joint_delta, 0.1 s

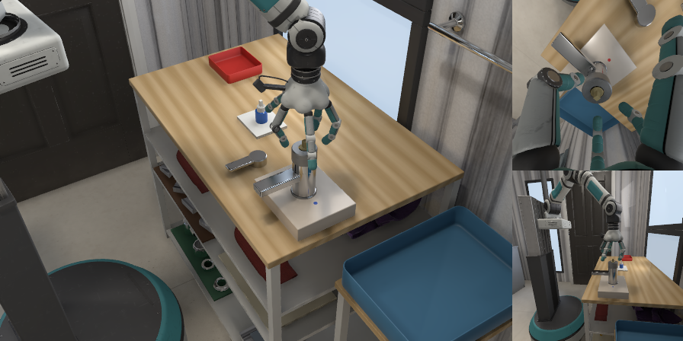R joints 43 57 78 0 45 -26, 521 -432 205, 0 0 -100, 96 -28 0, 75, tips 0 -46 146, 112 -37 129, 27 37 146, -27 37 146, -112 -37 129. Torso joints 851. Base. Camera -137 -1143 937, 45 61 -65, 78 -62 -4

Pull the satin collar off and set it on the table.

R500528489500482500498t500500500i499500500m499499500r501499500l501500500 B500500500
